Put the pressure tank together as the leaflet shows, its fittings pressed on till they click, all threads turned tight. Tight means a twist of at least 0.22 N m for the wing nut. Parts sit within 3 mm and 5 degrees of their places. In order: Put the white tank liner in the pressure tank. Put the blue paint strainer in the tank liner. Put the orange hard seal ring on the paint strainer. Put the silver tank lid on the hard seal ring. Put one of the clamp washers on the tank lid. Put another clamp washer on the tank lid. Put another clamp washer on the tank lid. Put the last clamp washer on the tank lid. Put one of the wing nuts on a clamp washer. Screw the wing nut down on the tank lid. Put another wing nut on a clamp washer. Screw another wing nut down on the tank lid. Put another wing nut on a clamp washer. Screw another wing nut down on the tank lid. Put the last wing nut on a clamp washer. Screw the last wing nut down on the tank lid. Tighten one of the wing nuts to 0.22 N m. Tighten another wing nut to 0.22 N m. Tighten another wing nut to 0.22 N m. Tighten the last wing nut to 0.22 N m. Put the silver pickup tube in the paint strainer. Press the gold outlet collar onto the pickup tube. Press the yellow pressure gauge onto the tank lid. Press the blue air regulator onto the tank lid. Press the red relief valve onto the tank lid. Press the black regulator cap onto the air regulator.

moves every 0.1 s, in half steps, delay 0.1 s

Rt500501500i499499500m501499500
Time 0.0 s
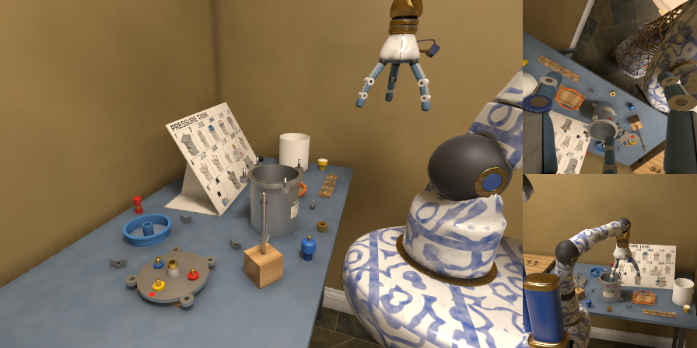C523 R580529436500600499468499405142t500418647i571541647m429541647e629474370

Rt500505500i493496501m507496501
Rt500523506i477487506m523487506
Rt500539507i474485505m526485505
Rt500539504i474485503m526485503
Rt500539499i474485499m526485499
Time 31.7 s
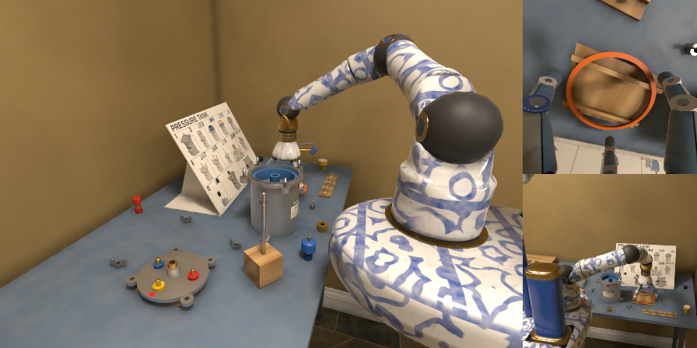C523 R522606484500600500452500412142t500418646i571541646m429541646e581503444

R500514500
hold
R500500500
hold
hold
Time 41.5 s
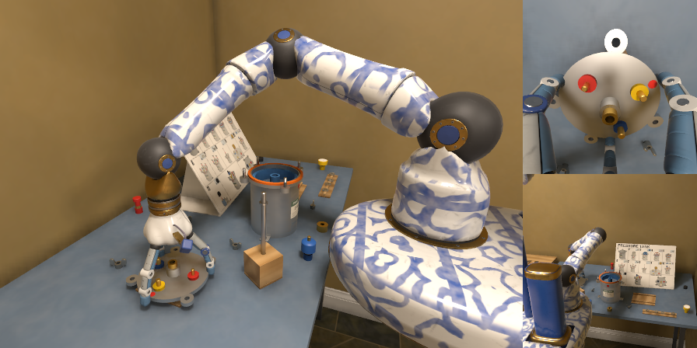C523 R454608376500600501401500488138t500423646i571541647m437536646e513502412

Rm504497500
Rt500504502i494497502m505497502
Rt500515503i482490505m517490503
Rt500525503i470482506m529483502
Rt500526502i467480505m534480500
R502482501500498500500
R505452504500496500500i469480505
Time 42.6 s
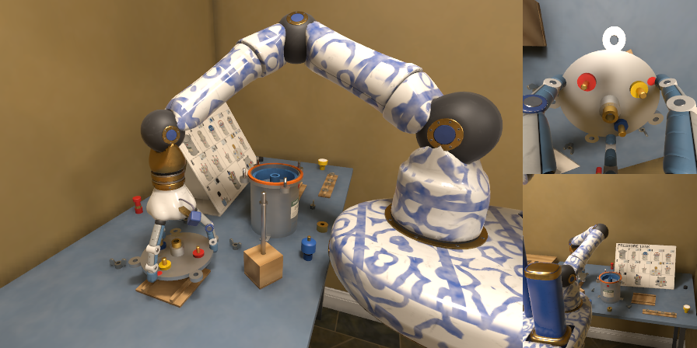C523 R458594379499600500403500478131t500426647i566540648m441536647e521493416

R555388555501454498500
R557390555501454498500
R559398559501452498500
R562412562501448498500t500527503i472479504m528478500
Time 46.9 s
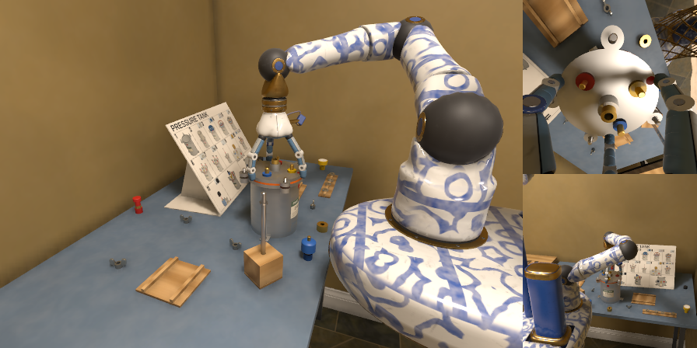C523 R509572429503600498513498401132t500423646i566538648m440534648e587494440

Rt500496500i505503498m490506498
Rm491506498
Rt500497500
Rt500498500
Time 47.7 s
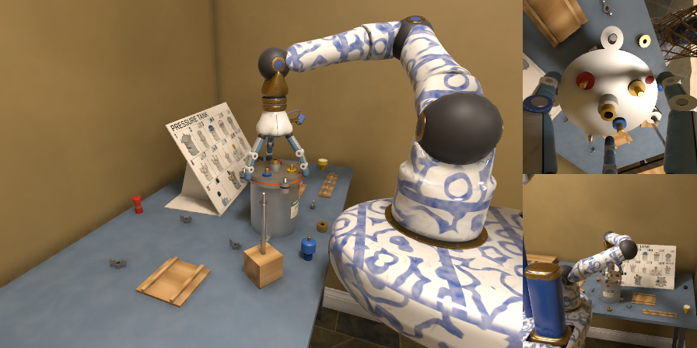C523 R509569429503600498513498401142t500418647i571541647m429541647e588493439

R501468498
R500480500
hold
hold
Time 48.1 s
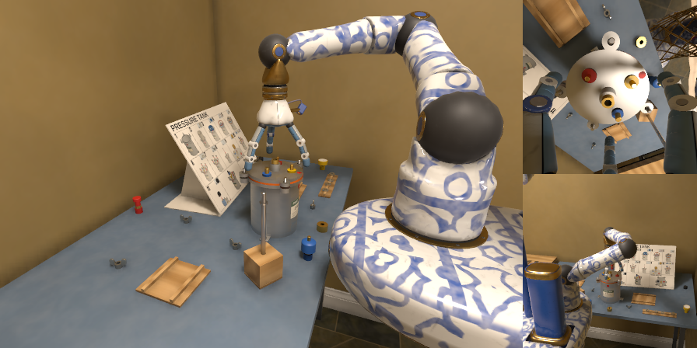C523 R509565429503600498513498401142t500418647i571541647m429541647e588492438

hold
hold
R518490519500512500500t500503500i497499500m502499500
R538482543501526498500t500508500i492496500m507496500
R561482566502538501500t500512500i490494500m510495500
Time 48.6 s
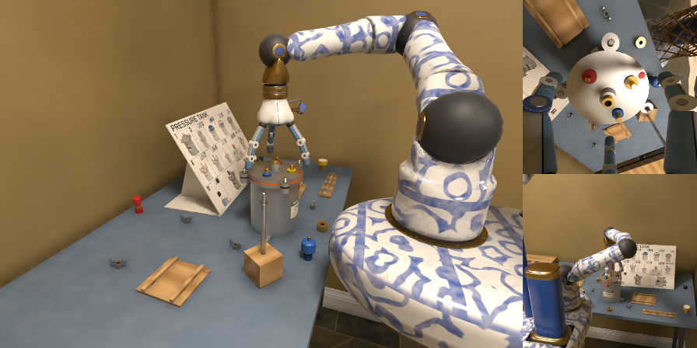C523 R512563432503600498507498400142t500420647i569540647m430540647e593490437

R572492580502546501500t500511500i490494500m509495500
R576514581502548501500t500508500i490494500m509495500e567508481
R572540580503546499500t500505500i490494500m509495500e555520489
R566562575503544499500t500504500i490494500m509495500e544528495
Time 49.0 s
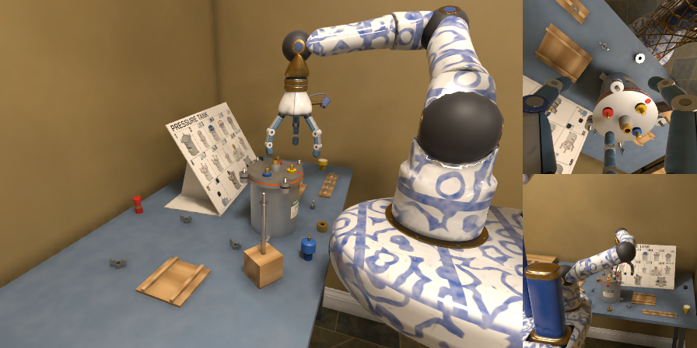C523 R527564448501600498474498403116t500433647i556533647m442533647e607492433

R562576569503540499500t500505500i490494500m509495500e538532499
R559582565502538501500t500507500i490494500m509495500e532538501
R557582564502538501500t500508500i490494500m509495500e522524499
R557582564502538501500t500509500i490494497m509495500e511514500
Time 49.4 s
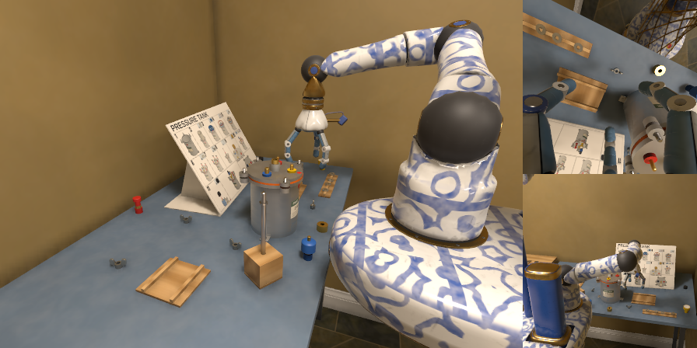C523 R539578461501600498450499413097t500439647i546526647m452528647e613498433

R556582562504538500500t500508499i490494492m510494496e507516503
R551576557504534500500t500508500i490494489m510494493e502516505
R546566551502530501500t500508500i490494489m510494489e499516506
R532546536502522501500t500511496i490495493m510494489
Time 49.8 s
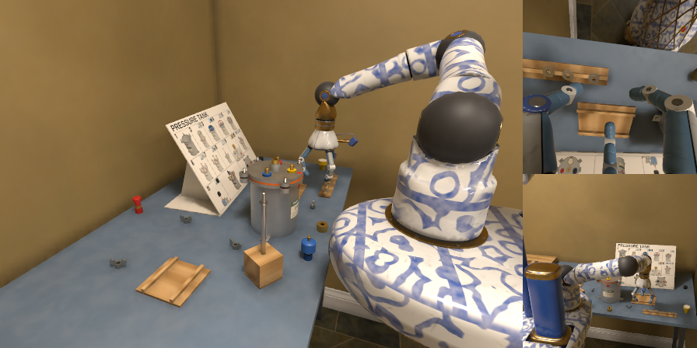C523 R552597475501600499426500432067t500450647i531518638m466520642e614503434

R520528524502514501500t500512491i491495496m510494492
R509512510t500512488i498499499m509495496
R501504503t500511490i497498500m502499499
Rt500509494i498499500m503498500
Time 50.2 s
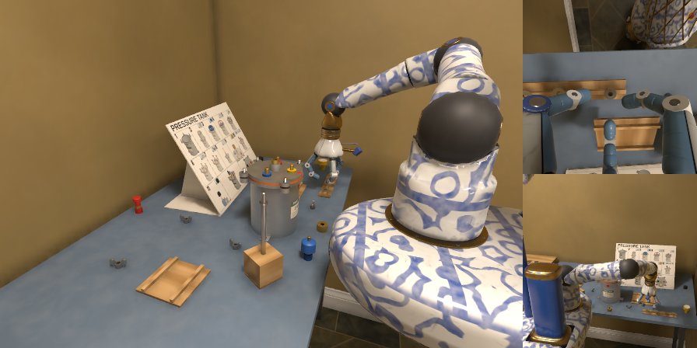C523 R556602480500600499421499439042t500466637i523513633m477513633e615505435

Rt500507498m502499500
Rt500506499
Rt500497502i495497497m505497497
Rt500494501i500499500m501500500
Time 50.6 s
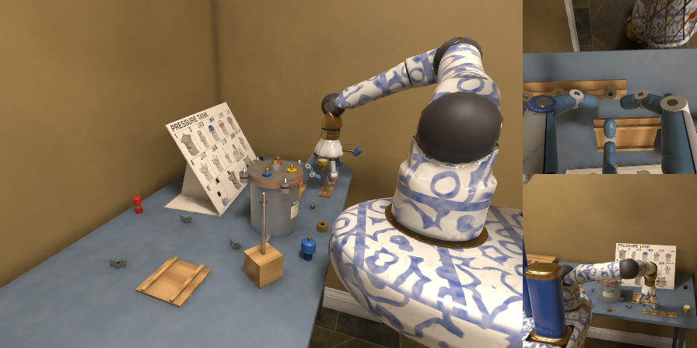C523 R556603480500600500421500439034t500474633i521512633m479512633e615505435

Rt500500499i501500500
Ri504502501m497502501
Rt500504499
Rm498501500
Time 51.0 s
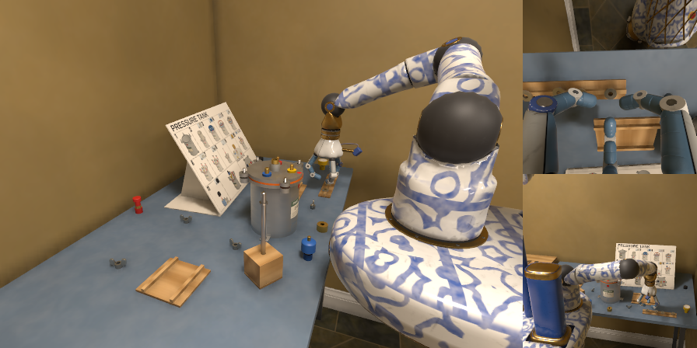C523 R556603480500600500421500439034t500473633i521512632m479512633e615505435

hold
hold
R503524499e494504504
R503546497e483502510
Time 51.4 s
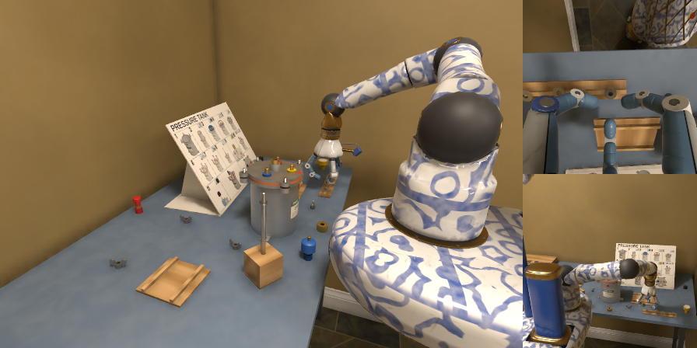C523 R556603480500600500421500439036t500474633i523513633m478513633e615505435

R501544498
R500528500
R500516500
hold
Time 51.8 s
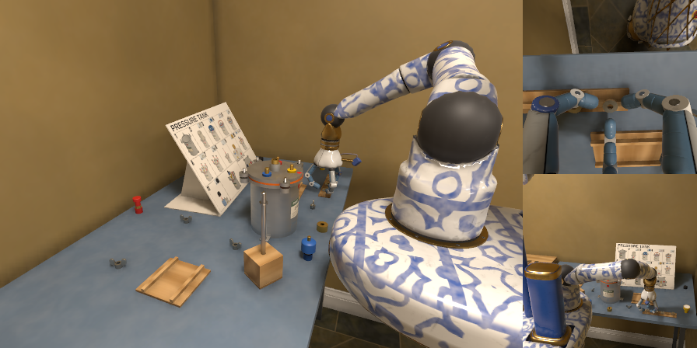C523 R556611479500600500421500439036t500474633i523513632m478513633e612507437

hold
hold
hold
Ri500501501
R502500501
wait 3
Rt500505500i496497500m504497500
hold
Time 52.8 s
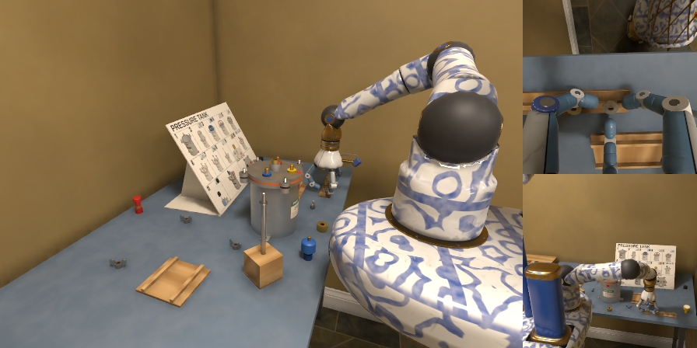C523 R557611480500600500421500439036t500474633i522513633m478513633e612507437

Rt500505500i496497500m504497500
Rt500498500i496497500m504498500
Ri496497500m504498500
Ri496498500m504498500
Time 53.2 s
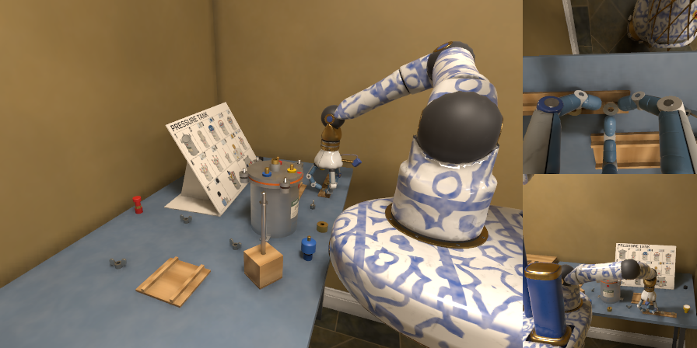C523 R557611480500600500421500439025t500476633i516509632m483509633e612507437

Ri496498500m504498500
Ri496498500m504497500
Ri496498500m505497500
Ri496498501m505497500
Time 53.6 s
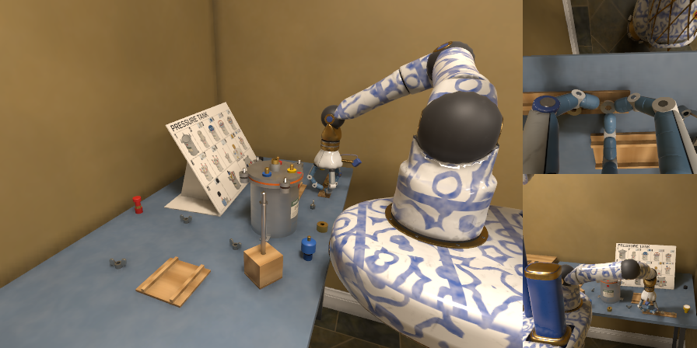C523 R557612480500600500421500439019t500475633i512507632m488507633e612507437

Ri496498501m505498500
Ri496497500m505498500
Ri495497500m505497500
Rt500505499i498499498m502499498
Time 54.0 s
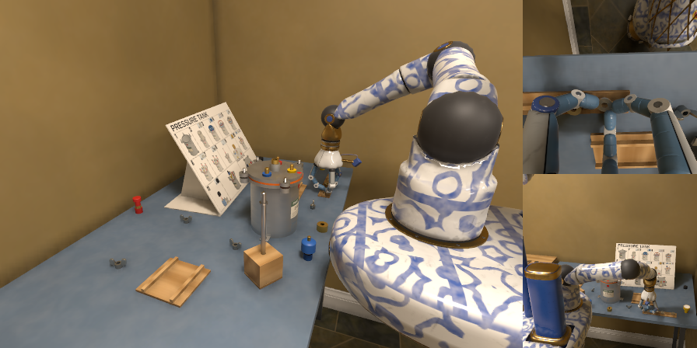C523 R557611479500600500421500439013t500475633i509505633m492505634e612507437

Rt500507497i496498496m504498495
hold
R496484498i496497496m503497497
R495452496
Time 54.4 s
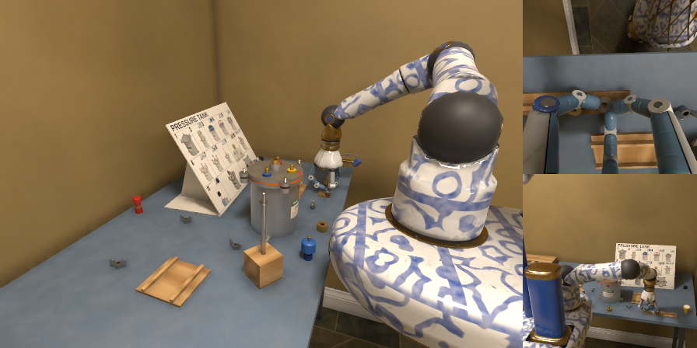C523 R556610479500600500421500439012t500476633i509506633m493505632e612506437

R481422483t500506498i495495496m504496498
R460406463t500507497i494495495m504496497
R442402448501500498500
R432404442t500508495i493495494m505496496
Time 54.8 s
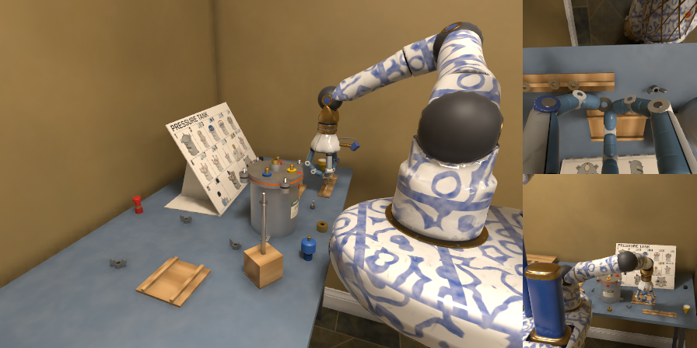C523 R549592473500600501421501439012t500476634i509506633m493505632e610493432

R427406437
R425406437
R423412436
R420420432
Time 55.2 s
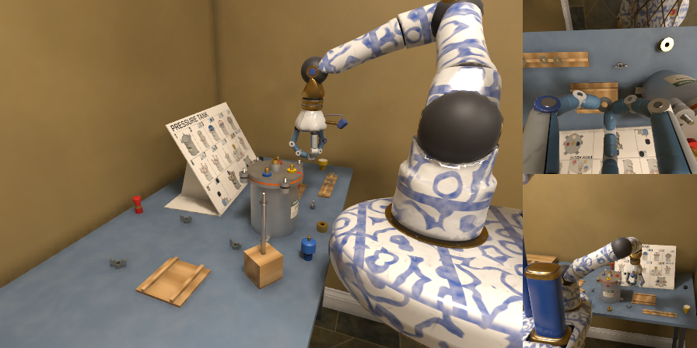C523 R533572460501600502421501439012t500476633i509506633m493505632e603480428

R412436427
R404454421
R399474416
R398492414497500501500
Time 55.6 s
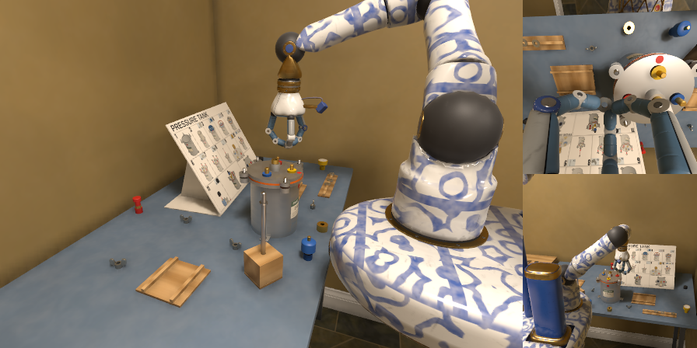C523 R513561444501600502420501439012t500476633i509506633m493505632e589473426

R402504415
R409514423497500501500i494494494m504497497
R426516439
R450512459
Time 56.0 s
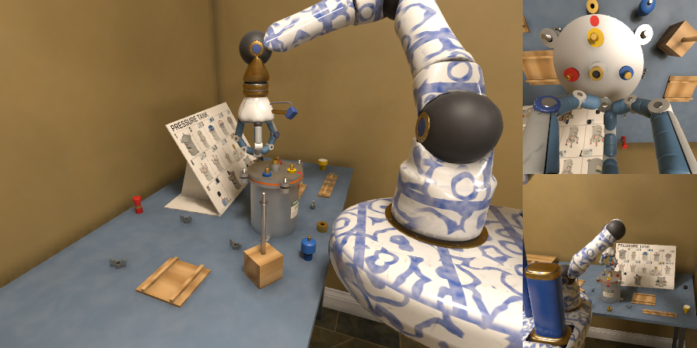C523 R496563429501600501420501439012t500476633i509506632m493505632e574473427

R473506477
R491502492
hold
hold
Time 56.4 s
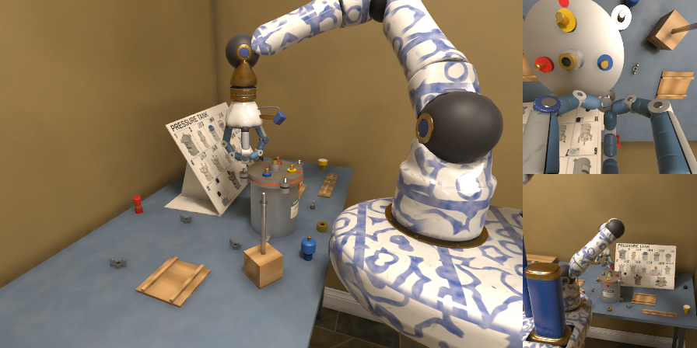C523 R490565425500600500420500439012t500476634i509506632m493505632e567474428

hold
hold
R489514500501500498500
R479528497500500496500t500509495i494493495m504497499
R484530497
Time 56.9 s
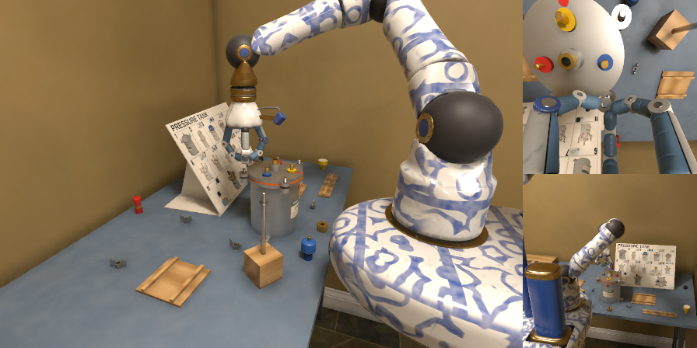C523 R489567424501600501420501439012t500476634i509506632m493505632e564476429

R496522500
R502510501
hold
R500506500
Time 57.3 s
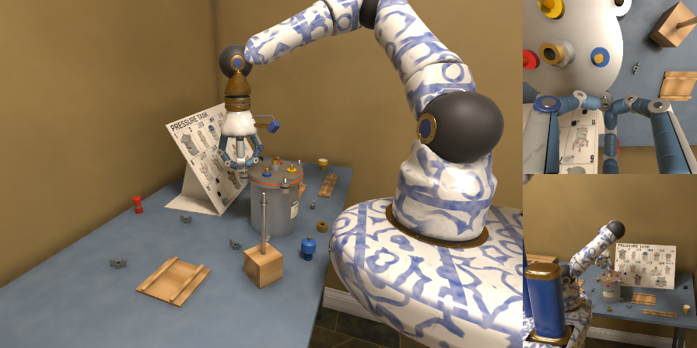C523 R488570424502600500421502439013t500477632i509507633m493506634e562477429

Rm504496496
R500504500
R500494500
R500484500
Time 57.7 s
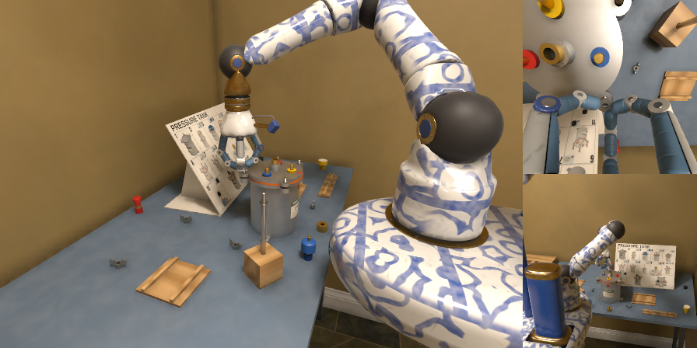C523 R488569424502600500421502439013t500477633i509506633m493506633e562477429

R502484501
hold
hold
hold
hold
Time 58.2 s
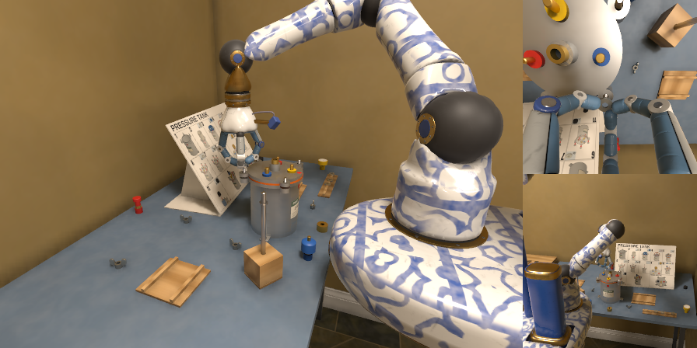C523 R488568424502600500420502439013t500477633i509506633m493506633e563476429

R501506498501500498500
R503512499502500495500
R503514499
R502512501
hold
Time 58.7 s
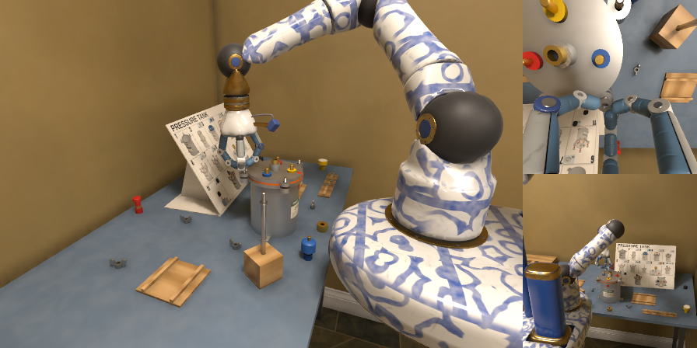C523 R488570424505600501421504439013t500477633i509506633m493506633e561477429

R500502500
hold
hold
R500506500
R501512498
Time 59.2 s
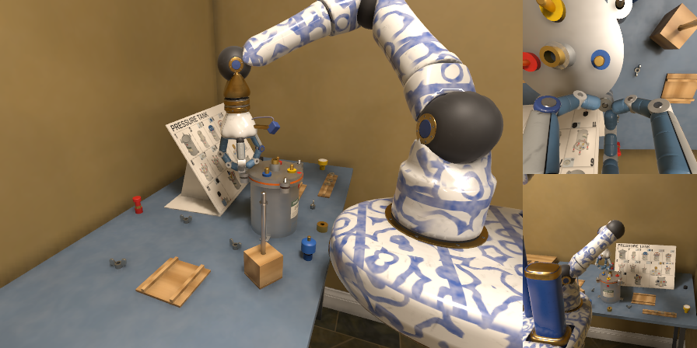C523 R488571424505600501421504439013t500477633i509506633m493506633e561477429

R501510498
R500504500
hold
hold
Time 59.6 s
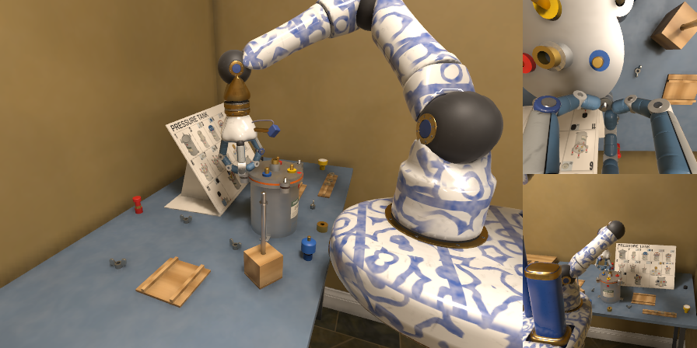C523 R488573424505600501421504439013t500477633i509506633m493506633e561478429

Rt500504498i497496497m502498498
R500498500500498500500t500500499i499500500m501500500
Rt500499500i501501500m499501500
R500500500t500498500i502501500m498501500
Rt500497500i503501500m497501500
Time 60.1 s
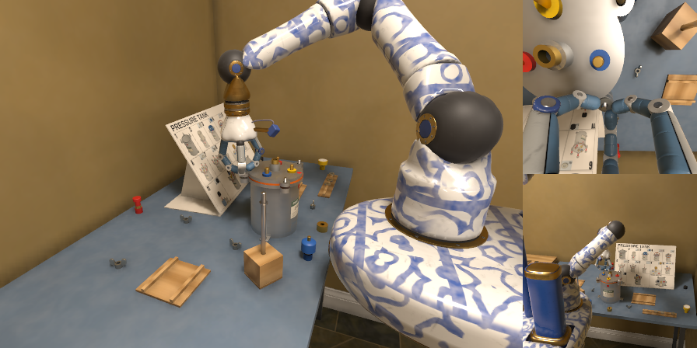C523 R488572424505600501421504439013t500477633i509507633m493506633e561478429

R502496501t500496500i505503500m495503500
R504470502t500495500i510505500m488506500
R509444508t500498500
R529444528t500501500
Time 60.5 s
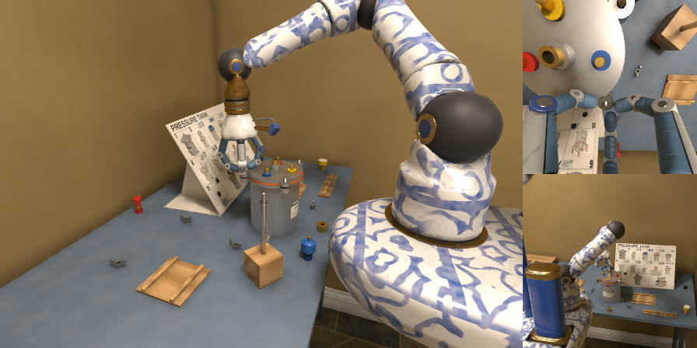C523 R489568424504600501421504439027t500472633i516510633m485510633e563475428

R554458552499500502500t500504500
R577476573t500504500
R591490586i501500499m500500499
R595506592500500500500
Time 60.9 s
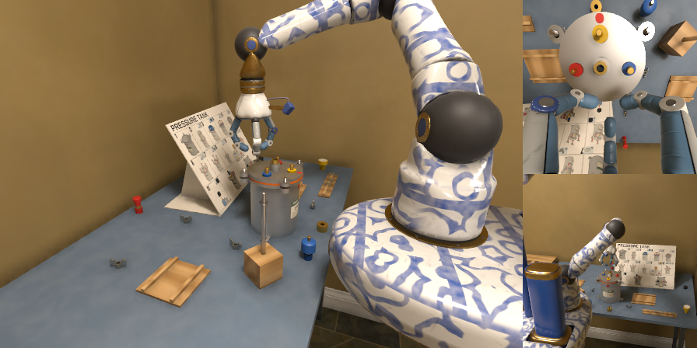C523 R499561434503600501421503439032t500475633i520512633m479512633e575473427

R593520591
R590534588502498501500
R589544587502498501500
R584558583
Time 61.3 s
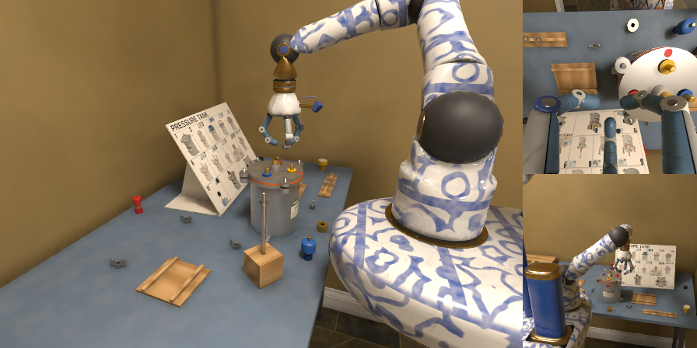C523 R522566456502600501422502438032t500476633i521512632m480512632e595479429

R579570578500500500500
R576574575501500503500
R578576576
R578578576
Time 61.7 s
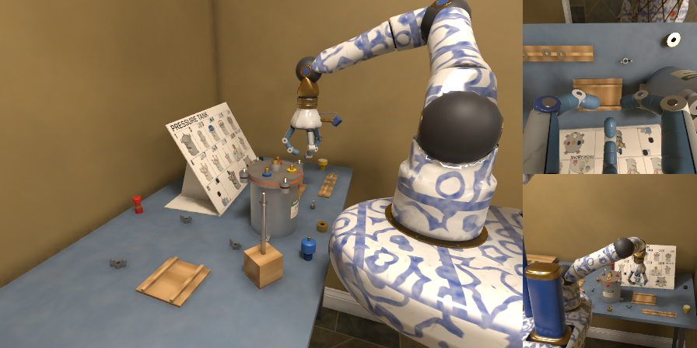C523 R539580472501600500422500438032t500476633i521512632m480512632e605490433

R575578574502500501500
R570572570
R564564563
R547548547
